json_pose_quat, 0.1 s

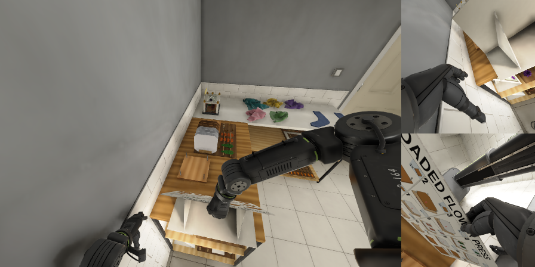R 355 -73 1072, 52 23 -82, -85 14 -51, 0, tips 13 33 105, 19 45 105, 6 44 106, -9 36 47, -18 35 43. L 307 210 982, 0 0 -100, -100 0 0, 81, tips 13 10 103, 18 -89 104, 3 -90 105, -11 -90 102, -24 -88 86. Base. Head -4 39. Camera 137 -5 1594, 77 -5 -63, -6 -100 0
{"right": {"position": [0.355, -0.073, 1.072], "rotation": [0.282, -0.648, 0.700, -0.099], "gripper": 0.000, "thumb": [0.013, 0.033, 0.105], "index": [0.019, 0.045, 0.105], "middle": [0.006, 0.044, 0.106], "ring": [-0.009, 0.036, 0.047], "little": [-0.018, 0.035, 0.043]}, "left": {"position": [0.307, 0.210, 0.982], "rotation": [0.001, 0.707, -0.707, -0.001], "gripper": 0.081, "thumb": [0.013, 0.010, 0.103], "index": [0.018, -0.089, 0.104], "middle": [0.003, -0.090, 0.105], "ring": [-0.011, -0.090, 0.102], "little": [-0.024, -0.088, 0.086]}, "base": [0.000, 0.000, 0.000], "head": [-0.062, 0.683]}

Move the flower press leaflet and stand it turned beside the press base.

{"right": {"position": [0.355, -0.072, 1.071], "gripper": 0.002, "thumb": [0.013, 0.032, 0.104], "index": [0.019, 0.047, 0.105], "middle": [0.006, 0.046, 0.106]}}
